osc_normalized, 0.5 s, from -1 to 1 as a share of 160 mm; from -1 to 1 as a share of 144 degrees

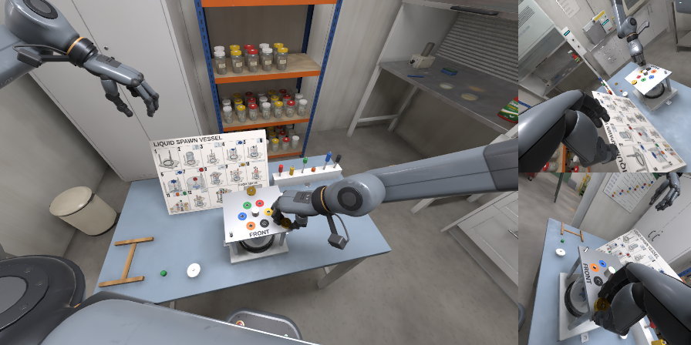R 374 -18 199, 1 5 -100, 31 95 5, 21, tips 17 28 123, 25 65 125, 6 65 125, -14 43 56. L 523 422 411, 0 0 -100, -33 94 0, 40, tips 16 -18 123, 26 -75 125, 6 -75 125, -13 -40 67. Base. Head 10 48. Camera 127 15 670, 66 12 -74, 18 -98 0

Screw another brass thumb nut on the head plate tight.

[-0.007, 0.003, 0.001, -0.001, 0.000, 0.084, 0.29, 0.004, -0.056, 0.002, 0.007, 0.052, 0.002, 0.000, 0.058, 0.003, -0.001, -0.011, 0.023, 0.000, 0.000, 0.000, 0.000, 0.000, 0.000, 0.16, 0.000, 0.000, 0.000, 0.000, 0.000, 0.000, 0.000, 0.000, 0.000, 0.000, 0.000, 0.000, 0.000, 0.000, 0.000, 0.000, 0.000]
